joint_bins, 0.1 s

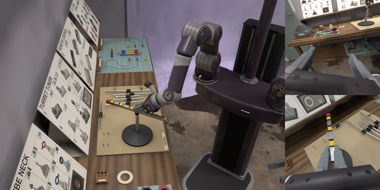R joints 1 12 47 98 97 -50 149, 416 -364 197, 14 -76 -63, -98 -20 2, 14. L joints 68 63 16 113 -112 -73 147, 314 294 113, 67 -71 -22, -73 -59 -35, 94. Torso joints 704. Base. Camera 1255 293 1075, -64 -48 -60, -60 80 1

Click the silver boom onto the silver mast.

128 129 129 127 127 128 129 0 128 128 128 128 128 128 128 255 128 128 128 128
